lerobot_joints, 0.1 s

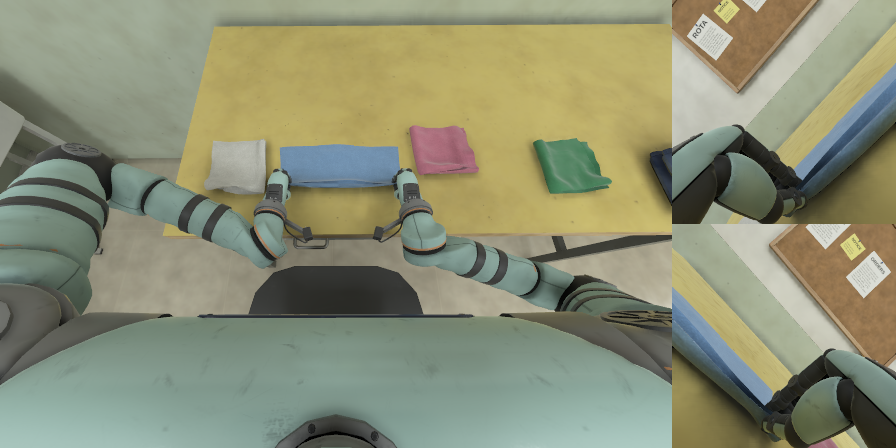R joints 16 45 -57 132 -14 -88 105, 406 -152 826, 57 0 -82, 82 0 57, 0, tips 12 28 104, 18 39 104, 4 41 107. L joints 63 45 -105 131 22 -130 161, 405 121 826, 57 0 -82, -82 0 -57, 0, tips 13 -28 104, 18 -40 105, 4 -41 105. Torso joints 229. Base. Head 0 63. Camera 125 0 1324, 32 0 -95, 0 -100 0
{"right_j1.pos": 16.0, "right_j2.pos": 44.8, "right_j3.pos": -56.9, "right_j4.pos": 132.4, "right_j5.pos": -14.4, "right_j6.pos": -88.3, "right_j7.pos": 104.7, "right_grip.pos": 0, "right_thumb_x.pos": 12.5, "right_thumb_y.pos": 28.2, "right_thumb_z.pos": 104.4, "right_index_x.pos": 17.9, "right_index_y.pos": 38.7, "right_index_z.pos": 104.3, "right_middle_x.pos": 3.6, "right_middle_y.pos": 41.5, "right_middle_z.pos": 106.7, "left_j1.pos": 63.4, "left_j2.pos": 45.2, "left_j3.pos": -105.5, "left_j4.pos": 130.8, "left_j5.pos": 21.7, "left_j6.pos": -130.3, "left_j7.pos": 161.4, "left_grip.pos": 0, "left_thumb_x.pos": 12.9, "left_thumb_y.pos": -28.4, "left_thumb_z.pos": 104.4, "left_index_x.pos": 17.9, "left_index_y.pos": -39.6, "left_index_z.pos": 104.7, "left_middle_x.pos": 4.0, "left_middle_y.pos": -40.5, "left_middle_z.pos": 105.4, "t1.pos": 228.5, "forward.pos": 0.0, "left.pos": 0.0, "turn_left.pos": 0.0, "pan.pos": -0.1, "tilt.pos": 63.0}

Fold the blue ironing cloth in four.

{"right_j1.pos": 16.1, "right_j2.pos": 44.9, "right_j3.pos": -56.8, "right_j4.pos": 132.5, "right_j5.pos": -14.3, "right_j6.pos": -88.4, "right_j7.pos": 104.6, "right_grip.pos": 0, "right_thumb_x.pos": 15.5, "right_thumb_y.pos": 52.2, "right_thumb_z.pos": 93.4, "right_index_x.pos": 15.9, "right_index_y.pos": 28.2, "right_index_z.pos": 97.3, "right_middle_x.pos": 4.1, "right_middle_y.pos": 36.0, "right_middle_z.pos": 101.2, "left_j1.pos": 63.0, "left_j2.pos": 45.4, "left_j3.pos": -105.0, "left_j4.pos": 130.8, "left_j5.pos": 21.2, "left_j6.pos": -129.9, "left_j7.pos": 160.7, "left_grip.pos": 0, "left_thumb_x.pos": 15.9, "left_thumb_y.pos": -52.4, "left_thumb_z.pos": 93.9, "left_index_x.pos": 15.9, "left_index_y.pos": -27.6, "left_index_z.pos": 97.7, "left_middle_x.pos": 4.0, "left_middle_y.pos": -36.5, "left_middle_z.pos": 101.4, "t1.pos": 228.2, "forward.pos": 0.0, "left.pos": -0.1, "turn_left.pos": 0.0, "pan.pos": -0.1, "tilt.pos": 62.9}
